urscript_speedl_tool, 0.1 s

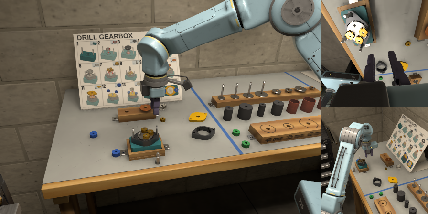R -10 383 644, 0 100 0, -24 0 97, 27. Base. Camera 506, 1 50 87, 100 -1 0

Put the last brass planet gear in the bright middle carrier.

speedl(in_tool([-0.099, 0.211, 0.136, 0.00, 0.00, 0.00]), a=5)
rq_move(159)
set_base([0.000, 0.000, 0.00])
